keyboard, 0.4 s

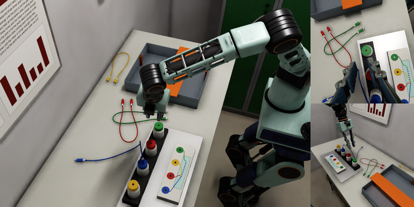R -2 891 746, 1 94 33, 96 8 -26, 28. Base. Camera 1105, 0 74 67, 100 0 0

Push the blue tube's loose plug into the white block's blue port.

> a57 f10 s13 k8 e16 j18
